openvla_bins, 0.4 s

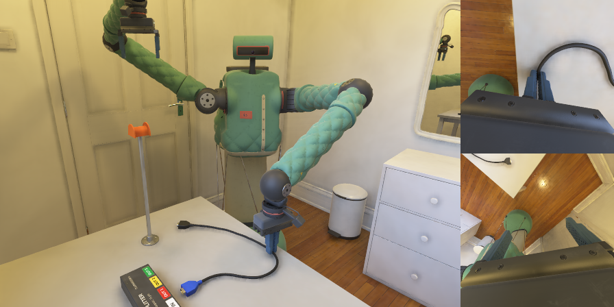R -326 -360 1019, 0 95 32, -100 3 -9, 110. L 124 285 840, -1 95 32, -87 15 -47, 6. Camera 552, 0 -95 -32

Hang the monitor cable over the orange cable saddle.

128 128 128 128 128 128 255 110 96 122 124 124 133 0
